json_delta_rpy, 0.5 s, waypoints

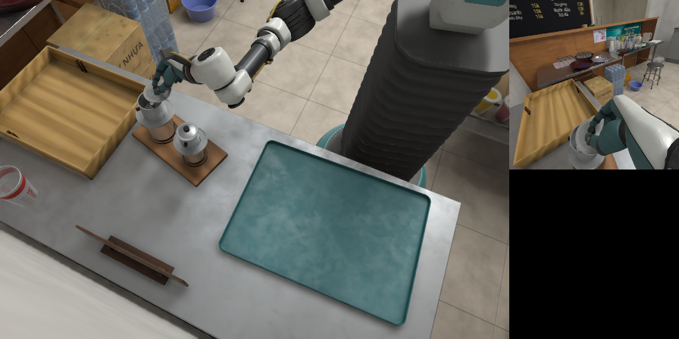R 359 -758 222, 32 -60 -73, -88 -48 0, 4, tips 15 33 124, 16 60 126, 7 44 64, -10 43 58, -22 41 52. Base. Camera 902 -380 943, -44 -10 -89, -21 98 0

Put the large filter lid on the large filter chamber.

{"arm": {"position": {"x": 13.0, "y": -24.1, "z": -17.4}, "rotation": {"roll": -0.1, "pitch": 0.0, "yaw": 0.0}, "grip": 0.00, "thumb": {"thumb_x": 1.0, "thumb_y": 8.1, "thumb_z": -2.0}, "index": {"index_x": 1.5, "index_y": -8.0, "index_z": -2.4}, "middle": {"middle_x": 0.0, "middle_y": 1.0, "middle_z": -1.0}, "ring": {"ring_x": 0.0, "ring_y": 0.0, "ring_z": -1.0}, "little": {"little_x": 1.0, "little_y": 1.0, "little_z": -1.0}}, "base": {"forward": 0.0, "left": 0.1, "turn_left": 0.0}}
